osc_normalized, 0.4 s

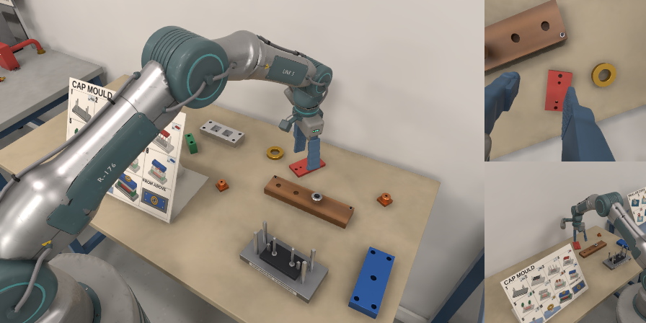R 748 59 77, 2 8 -100, 37 93 9, 68. Base. Camera 154 -426 758, 45 57 -69, 75 -66 -6

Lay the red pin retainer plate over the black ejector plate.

[0.155, 0.101, -0.158, 0.019, -0.002, 0.186, -0.51, 0.000, 0.000, 0.000]
